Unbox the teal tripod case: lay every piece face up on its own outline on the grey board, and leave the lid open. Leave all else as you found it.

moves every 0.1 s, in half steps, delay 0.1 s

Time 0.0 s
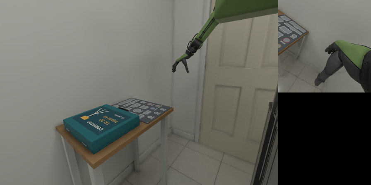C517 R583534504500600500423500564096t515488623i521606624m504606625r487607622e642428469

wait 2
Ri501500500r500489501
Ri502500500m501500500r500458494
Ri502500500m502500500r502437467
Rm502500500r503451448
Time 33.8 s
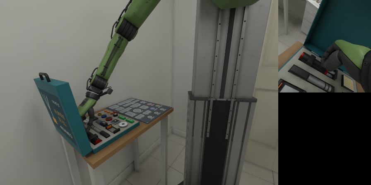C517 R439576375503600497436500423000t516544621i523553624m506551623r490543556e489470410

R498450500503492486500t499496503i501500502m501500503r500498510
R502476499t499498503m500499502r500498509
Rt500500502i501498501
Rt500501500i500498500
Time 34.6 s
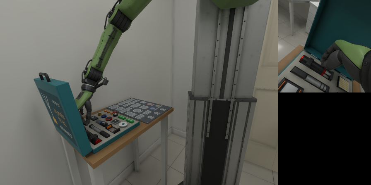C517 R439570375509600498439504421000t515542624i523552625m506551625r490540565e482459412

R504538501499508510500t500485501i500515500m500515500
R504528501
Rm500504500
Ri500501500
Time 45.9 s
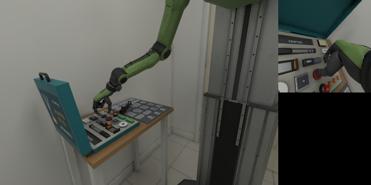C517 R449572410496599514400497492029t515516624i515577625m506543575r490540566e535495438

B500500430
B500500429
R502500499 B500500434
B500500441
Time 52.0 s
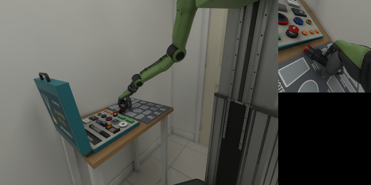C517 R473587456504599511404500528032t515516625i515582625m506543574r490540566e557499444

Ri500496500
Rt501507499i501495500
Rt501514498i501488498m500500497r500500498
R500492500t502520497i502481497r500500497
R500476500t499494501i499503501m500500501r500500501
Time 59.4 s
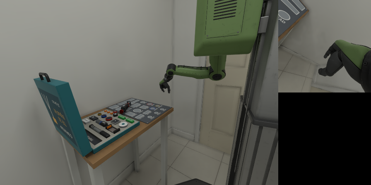C517 R553575503531594517441505581026t515518624i515576626m506543574r490540566e622534451

R403498450476486496500
R403496450476484496500
R403496450476484496500
R403496448476484498500
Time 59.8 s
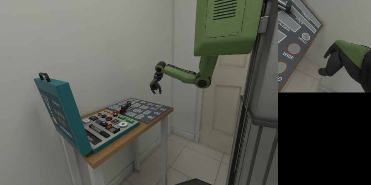C517 R532573492532594505433520571026t515518624i515576626m506543574r490540566e598543444

R403496448474484498500
R403496448474484496500
R403496450476482496500
R403496448476482496500
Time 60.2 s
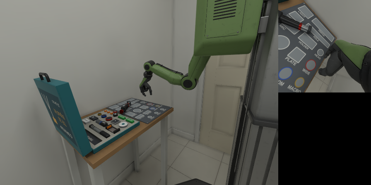C517 R512573481535593491426534558026t515518624i515576626m506543574r490540566e574542439

R403496448478484496500
R403496448478484496500
R403498448480484494500
R403498448482482494500
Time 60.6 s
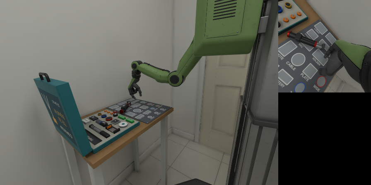C517 R492572470540590480421545542026t515518624i515576626m506543574r490540566e554535436

R409502450486484496500
R419508453488486496500
R447522469494490496500
R474532484498494498500
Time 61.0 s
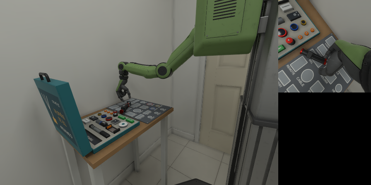C517 R473572459547585475419552526026t515518624i515576626m506543574r490540566e536522436

R494528494
hold
R502502498500500500500
hold
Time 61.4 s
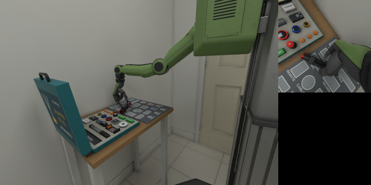C517 R470577457548584476419553523026t515518624i515576626m506543574r490540566e533518436

hold
R502508500502500504500
R504516500502502506500
R506520500502502506500
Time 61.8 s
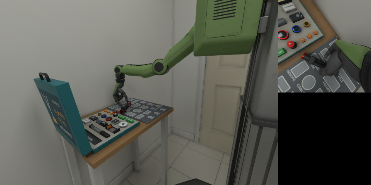C517 R470577457548585476418553523026t515518624i515576626m506543574r490540566e534519436

R504522500
R504522498
R504520498
R506516498
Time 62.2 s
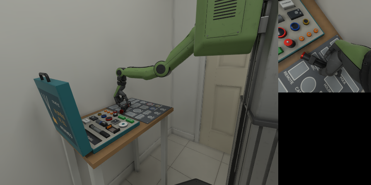C517 R471582457545586476417550525026t515518624i515576626m506543574r490540566e536521435

R504510500
R502504500
hold
Rt500505500i500495500
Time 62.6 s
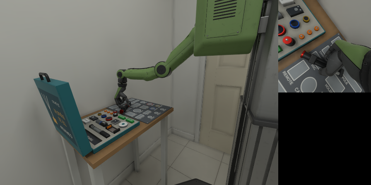C517 R472584457545586477417550525026t515518624i515576626m506543574r490540566e536522435

hold
Rt500505500i500494500
Rt500504500i500494500
R500500500t500499500i500494500
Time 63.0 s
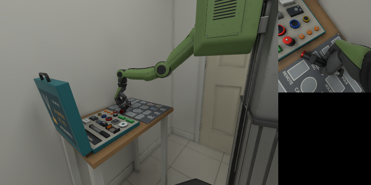C517 R472584457545586477417550525019t515522624i515570626m507543574r490540566e536522435

Ri500494500
Rt500501500i500498500
Rt500507499i500494498m500500499r500500499
Rt501513498i502489497m500500497r500500497
Rt501515497i502486496
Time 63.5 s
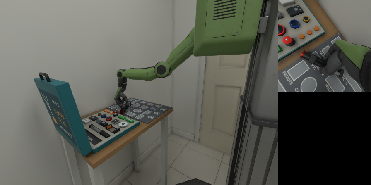C517 R472584457545586477417550525017t515522624i515565626m507543574r490540566e536522435

Ri502486496m500500497r500500497
Rt501515496i502485495m500500497r500500497
Rm500500497r500500497
Rm500500497r500500497
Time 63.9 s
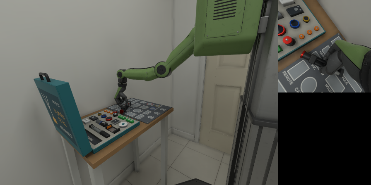C517 R472584457545586477417550525015t515524624i516564625m507543570r490540562e536522435

hold
R500498500i502486496m500500497r500501497
R502490502504502508500
R506484506508506518500t501515497m500500497
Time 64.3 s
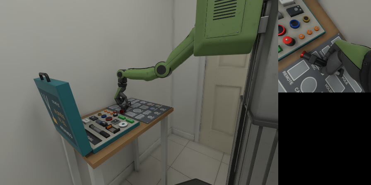C517 R472584457545586477417550525015t515524624i516564625m507543567r490540559e536522434

R510484518512512524500r500501499
R509486530514518528500
R505490540514520528500i502485495m500501499r499501499
R503494546514522526500
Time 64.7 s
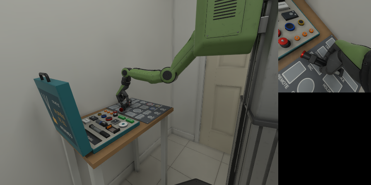C517 R472581461529594481413534535014t515524624i516564626m507543564r490542557e545531431

R501494552514520526500
R501496554517520528500
R501498556514520528500
R501500556514520528500
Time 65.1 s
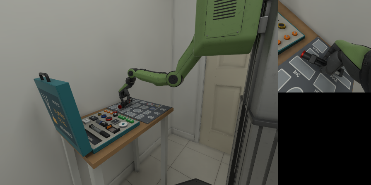C517 R472580471507599489414512550015t515524624i516564625m507544563r489542556e554536431

R499500560515518530500
R497500562517516530500
R499502566519514530500
R499502566519510530500
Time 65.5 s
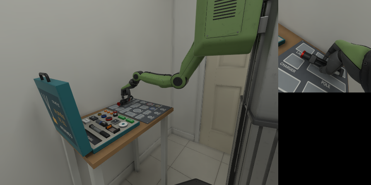C517 R471580484486599500422489562015t515524624i516564625m507544563r489542556e561539434

R499506556519508530500
R501506546519506532500
R504506528517504534500
R508506514517502532500
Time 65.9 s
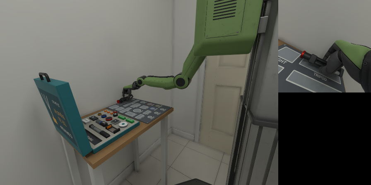C517 R469581497465593514431464563015t515524624i516564625m507544563r489542556e566540437

R508508504510500520500
R502508502
R498506500502500502500
R498504500
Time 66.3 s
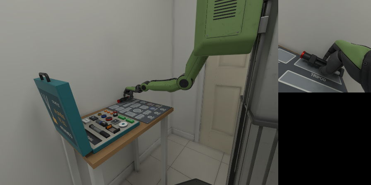C517 R470583499452585521438450560015t515524624i516564625m507544563r489542556e570542437

hold
hold
R500504500t501508498i501493498
Rt501500500i500499500
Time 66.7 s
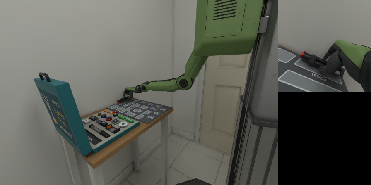C517 R470583499451585522438449560015t515524624i516564625m507544563r489542556e570542437

Rt500498500i500501500
Rt500497500i500502500
Rt500497500i500503500
Rt500495500i500508500m500499503r500499502
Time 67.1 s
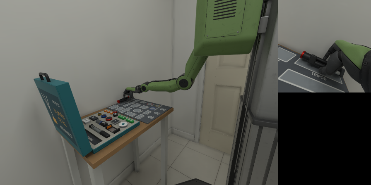C517 R470584499451585521438449560020t515521624i516566626m507544563r489542556e570542437

Rt500495500m500500506r500499505
Rt500498500m500500506r501499505
Rt500502500m499500506r501499506
Rm499500505r500499505
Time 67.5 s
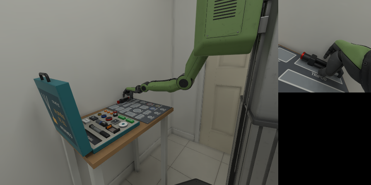C517 R470584499451585521438449560027t515516624i516574626m507544569r490541561e570542437

hold
R502500498m500500502r500500502
hold
R504498496
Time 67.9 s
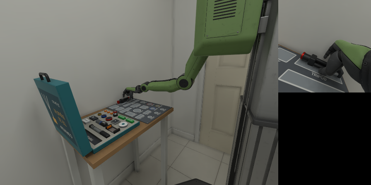C517 R470584499451585521438449560025t515519624i516574626m506544574r490540566e570542437

R504496496
R506498496500500500500
R506500496
R506500494
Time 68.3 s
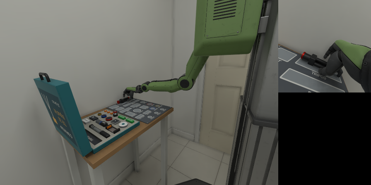C517 R471583498451585521438449560025t515519624i516574626m506544574r490540566e571542436

hold
hold
hold
R496498502496502494500
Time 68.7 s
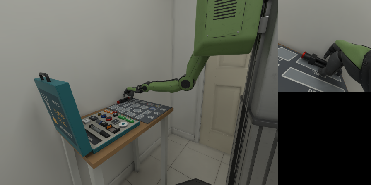C517 R472583497451585521438449560025t515519624i516574626m506544574r490540566e572543435

R494498504490502486500
R490498506488502480500
R490502506486502478500
R492502504486502478500
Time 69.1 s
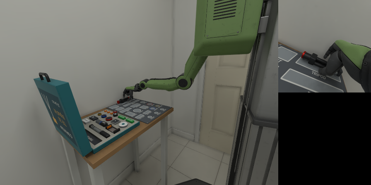C517 R471583498461591516434460564025t515519624i516574626m506544574r490540566e569541437

R496502504486502480500
R498504502490502486500
R500506500494500492500
R502504498498500496500
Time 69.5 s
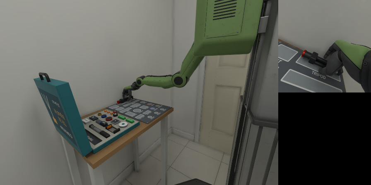C517 R470584498472596508431474568025t515519624i516574626m506544574r490540566e564538440

R504500496
R508500494
R508500492
R508500492
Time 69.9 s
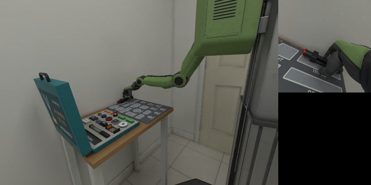C517 R471585497473596508431475568025t515519624i516575626m506544574r490540566e564538439

R508500492i499499500
R508500494
R508502494
hold
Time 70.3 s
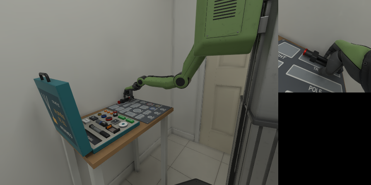C517 R473585496473596508431475568025t515519624i515575626m506544574r490540566e566540438

Ri500498499
hold
hold
hold
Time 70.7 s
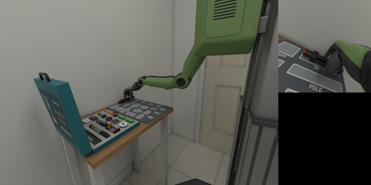C517 R473585496473596508431475568025t515519624i515574625m506544574r490540566e566540438

R496494502i500500501
R496486502i500501501
R496470502500502502500
R504456504498504502500
R528450515492514502500
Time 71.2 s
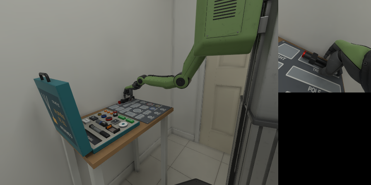C517 R473582496473596508431475568025t515519624i515575626m506544574r490540566e566540438

R555456529486524502500t500497500i500503500
R573470539484532504500t500488500i500512500
R581482541484534502500t500487500i500512500
R583488543484536500500
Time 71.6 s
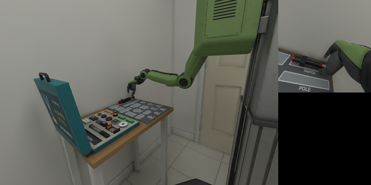C517 R482573501471596504443480580031t515515625i515579626m506544574r490540566e573541442

R581488543486538500500
R581488541486538500500t500499500
R579488541488538500500
R577488541490536500500
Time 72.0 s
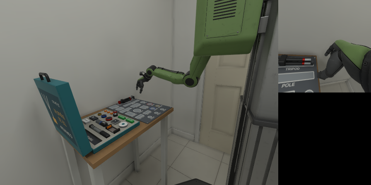C517 R500570510471596501467489594045t515506624i515587626m506544574r490540566e585540448

R575488539492536498500
R569490535494532498500
R559490531496528498500
R536494519498516498500
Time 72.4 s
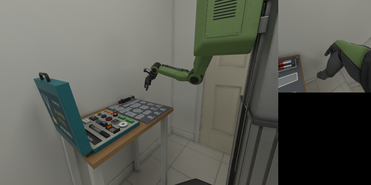C517 R515568518472596503492495600045t515506625i515587626m506544574r490540566e594538455

hold
R502500500500500500500
hold
hold
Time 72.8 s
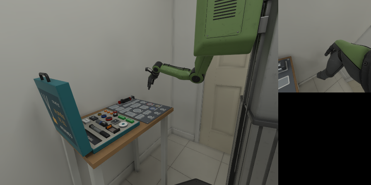C517 R520567520473596504500496600045t515506625i515587626m506544574r490540566e597536456

hold
hold
B500500502
B500500508
B500500517
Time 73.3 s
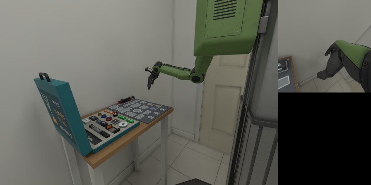C517 R519567520473596504499496600045t515506625i515587626m506544574r490540566e597536457

B500500528
R498500498 B500500537
R496500498 B500500546
B500500553
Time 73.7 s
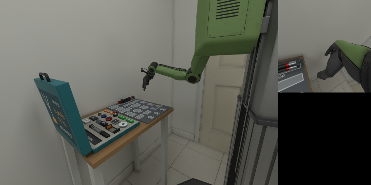C517 R506567513472596501491496599045t515506625i515587626m506544574r490540566e590536457

B500500560
B500500566
B500500572
B500500576
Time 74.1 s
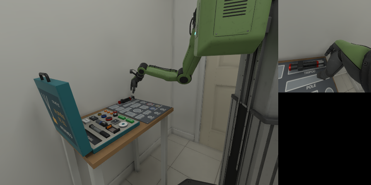C517 R481567496472596496473496596045t515506625i515587626m506544574r490540566e575537456

R499498498 B500500580
B500500583
B500500584
B500500584
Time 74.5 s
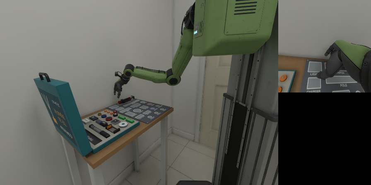C517 R453567467474596490451496587045t515506625i515587626m506544574r490540566e554537451

B500500583
R500500500 B500500581
B500500578
B500500574
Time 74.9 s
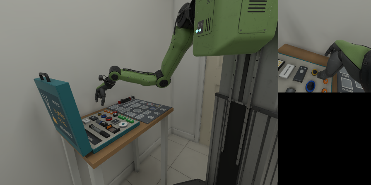C517 R433567432477596484431496573045t515506625i515587626m506544574r490540566e535537440

B500500569
B500500562
B500500555
R501500502 B500500548
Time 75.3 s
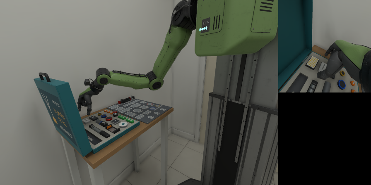C517 R423567401481596480418496558045t515506625i515587626m506544574r490540566e521536428

B500500540
B500500531
B500500521
R501500502 B500500511
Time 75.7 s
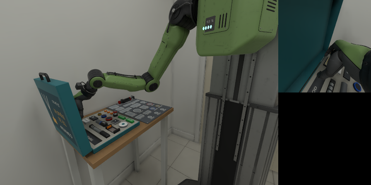C517 R421567383483596478413496549045t515506625i515587626m506544574r490540566e514536420

hold
R501500502
hold
hold
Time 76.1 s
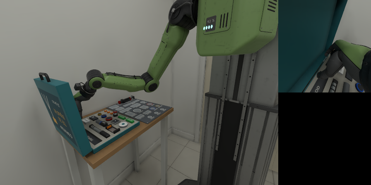C517 R421567381483596478412496548045t515506625i515587626m506544574r490540566e513536419

hold
R495506512500504500500
R488514528500508500500
R482522545499516498500
R478526554499522498500
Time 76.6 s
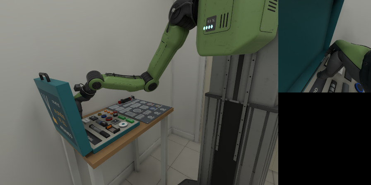C517 R419569385483596478414496551045t515506625i515587626m506544574r490540566e513536420

R475528558496524498500
R477526557497522499500
R482524545499516498500
R487522530499512498500
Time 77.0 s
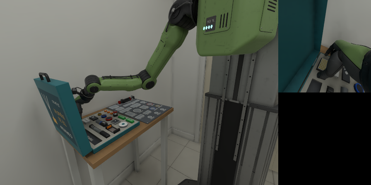C517 R414575397481596480424498564045t515506625i515587626m506544574r490540566e511534422

R495514515
hold
hold
hold
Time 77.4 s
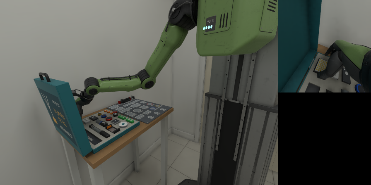C517 R413578399481596480426499567045t515506625i515587626m506544574r490540566e510533423

hold
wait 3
R501512502499500498500
R500524500
R500524500
